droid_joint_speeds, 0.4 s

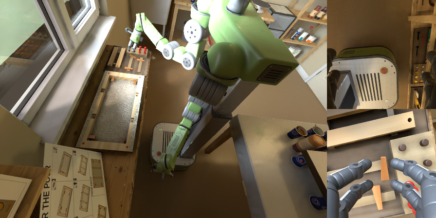R joints 43 -8 73 42 152 113 -157, 482 -517 889, 29 -6 -95, -19 -98 1, 26, tips 18 -21 147, 18 21 146, -18 22 147, -18 -21 146. L joints 66 -32 14 89 156 83 -96, 148 348 572, 0 0 -100, 99 -11 0, 126, tips 18 74 147, 18 -74 147, -18 -74 147, -18 74 147. Torso joints 688. Base. Camera 278 571 1636, -9 -57 -82, -99 -5 14

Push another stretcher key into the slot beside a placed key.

[-0.43, -0.43, 0.03, 0.39, 0.10, -0.18, 0.25, 0.79, 0.000, 0.000, 0.000, 0.000, 0.000, 0.000, 0.000, 0.000, 0.000, 0.000, 0.000, 0.000, 0.00, 0.00, 0.00, 0.00, 0.00, 0.00, 0.00, 0.00, 0.000, 0.000, 0.000, 0.000, 0.000, 0.000, 0.000, 0.000, 0.000, 0.000, 0.000, 0.000, 0.000, 0.000, 0.000, 0.000]
